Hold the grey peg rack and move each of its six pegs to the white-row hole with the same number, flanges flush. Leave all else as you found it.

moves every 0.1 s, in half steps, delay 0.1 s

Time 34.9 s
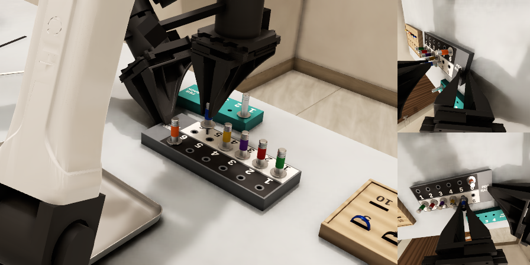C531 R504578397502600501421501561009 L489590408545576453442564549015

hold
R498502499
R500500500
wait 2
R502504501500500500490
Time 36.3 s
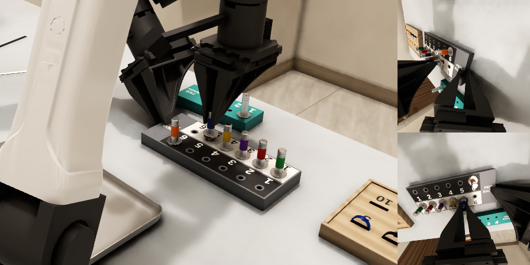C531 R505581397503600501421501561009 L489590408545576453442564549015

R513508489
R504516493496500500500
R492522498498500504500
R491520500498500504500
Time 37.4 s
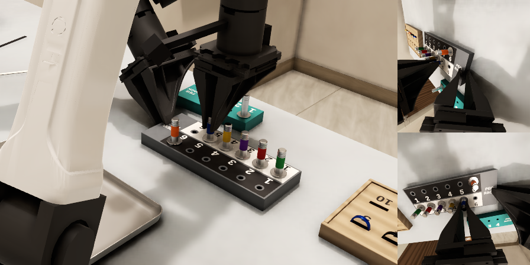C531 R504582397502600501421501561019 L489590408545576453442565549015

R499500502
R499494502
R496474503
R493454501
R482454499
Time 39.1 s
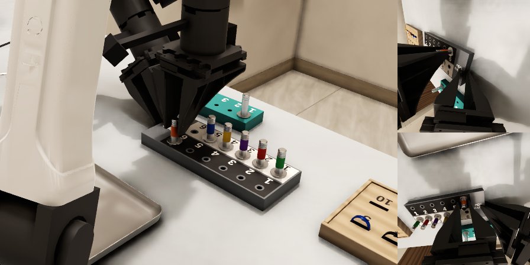C531 R493582394502600501421501561021 L489590408545576453442565549015

R500506500498500499479
hold
hold
hold
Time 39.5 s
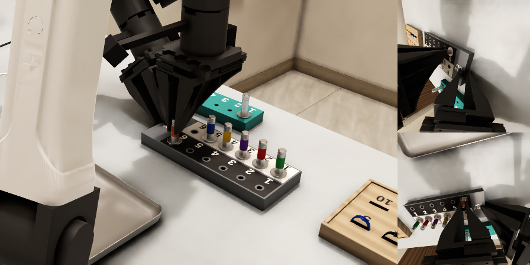C531 R493582395502600501421501561009 L489590408545576453442565549015

hold
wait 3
R501500498500500500509
R501496498502500501500
R500490500
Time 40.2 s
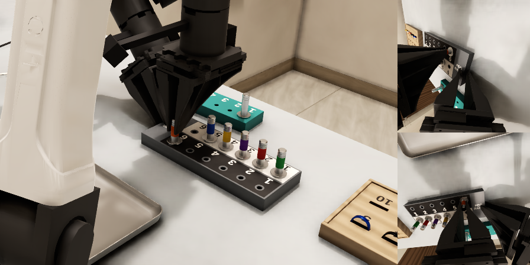C531 R493582394502600501421501561009 L489590408545576453442565549015

R500484500500500500500
R500476500497500501509
R502472501
R508472507
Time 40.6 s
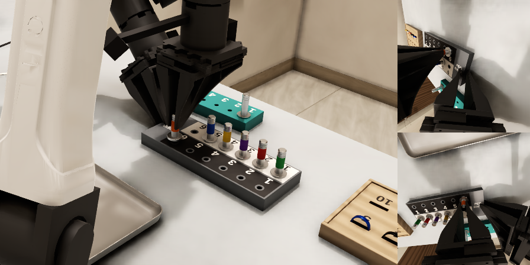C531 R493580394502600500421501561009 L489590408545576453442565549015

R512478516
R520484527
R523492533502500501500
R525502534503500499500
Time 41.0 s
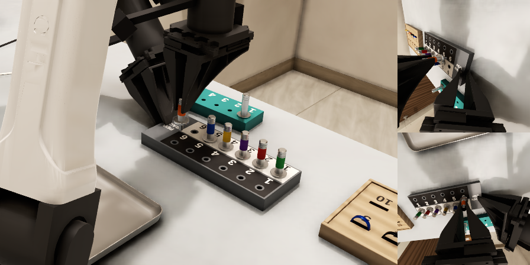C531 R495576398502600500421501561009 L489590408545576453442565549015

R520510529
R513514514
R508512502
R505508498
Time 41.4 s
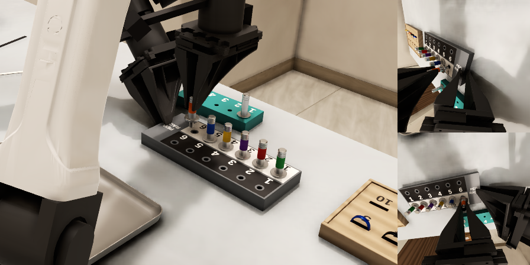C531 R498578402502600501421501561009 L489590408545576453442565549015

hold
R499502497
R500498500
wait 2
R503504499500500500490
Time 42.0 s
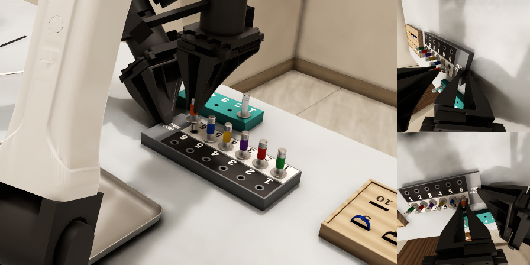C531 R499578402502600501421501561009 L489590408545576453442565549015

R504508497
R502512496
R503512495
R507512495498500499500
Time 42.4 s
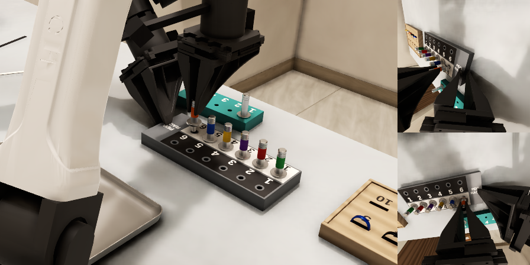C531 R499579402502600502421501561009 L489590408545576453442565549015

R512514491496500498500
R515514490496500495500
R515514490
R515512490
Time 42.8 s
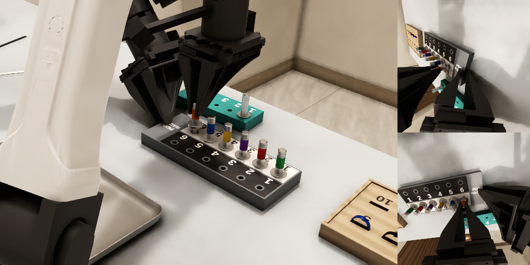C531 R500580401503600502421501561009 L489590408545576453442565549015

R515512490
R504518493496500498500
R494524499496500503500
R492522498
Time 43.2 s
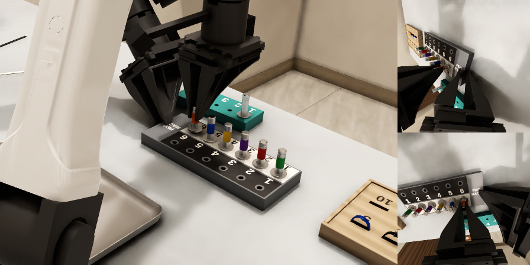C531 R499582402502600502421500561009 L489590408545576453442565549015

hold
R497512496
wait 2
R498506499499500502500
R500502500500500500512 L363722537538496576506
R499502502
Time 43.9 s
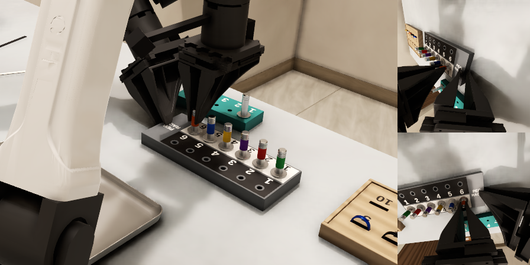C531 R499582402502600502421500561009 L489590408545577454442564550019

L364716535
hold
R499496502 L370710534534496571500
R498474499 L393678528528496561500
R495446497499500502500 L420638520520498547500
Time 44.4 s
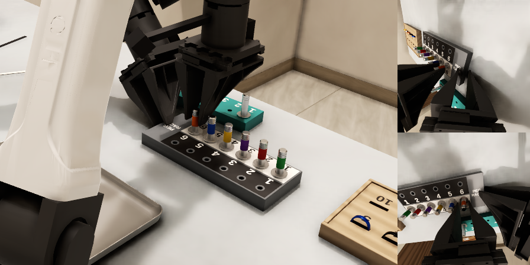C531 R499582401502600501421501561021 L489590408545576453442564549021

R492426482 L443598512514498533500
R484416466502500501519 L465554506509500521500
R478426452503500499500 L478508502507500513500
R479442447 L485462499503500506500
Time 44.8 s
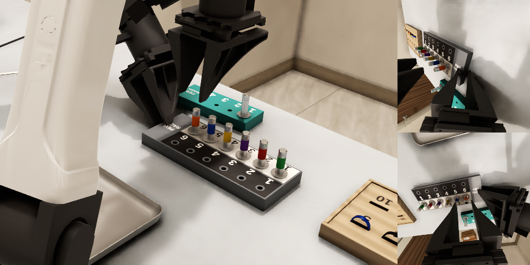C531 R497569397501600501421501561039 L490589408546575452442566549021

R484468462 L474426502503500504500
R493488480 L466398500505500496519
L457394499
L452414501
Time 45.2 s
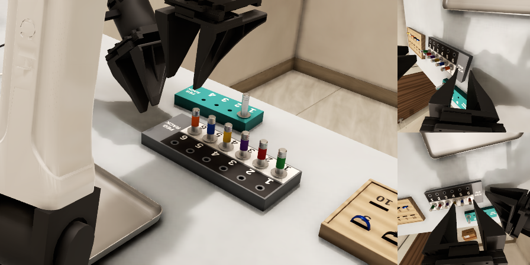C531 R495564391502600501421500561040 L483579408543576452440564548037

L462456502
hold
hold
hold
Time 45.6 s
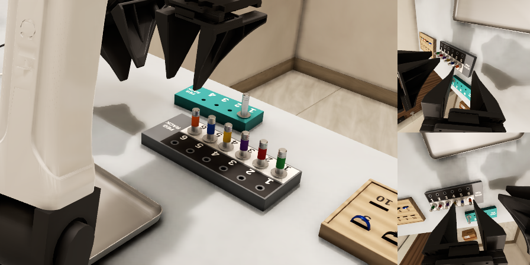C531 R495564391502600501421501561040 L478569408546575452443566549040

L493506505501500503500
R499498497
hold
hold
hold
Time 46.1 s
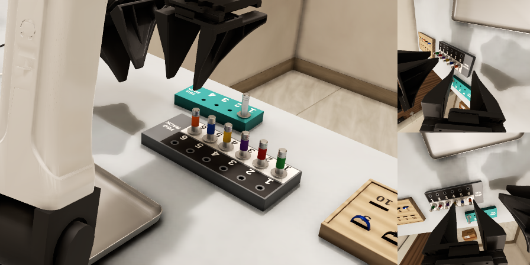C531 R495564391502600501421501561040 L478570408545575452443566549040

hold
hold
hold
hold
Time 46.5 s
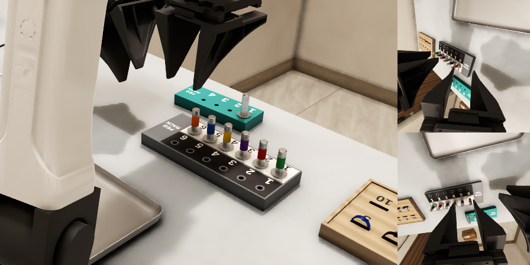C531 R495564391502600501421501561040 L478570408545575452443566549040

hold
hold
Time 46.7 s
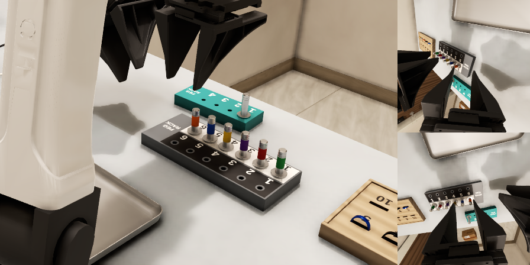C531 R495564391502600501421501561040 L478570408545575452443566549040

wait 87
L496502503
hold
hold
hold
hold
hold
hold
hold
hold
hold
hold
hold
hold
hold
hold
hold
hold
hold
hold
hold
hold
hold
hold
hold
hold
hold
hold
hold
hold
hold
hold
hold
hold
hold
hold
hold
hold
hold
hold
hold
hold
hold
hold
hold
hold
hold
hold
hold
hold
hold
hold
hold
hold
hold
hold
hold
done
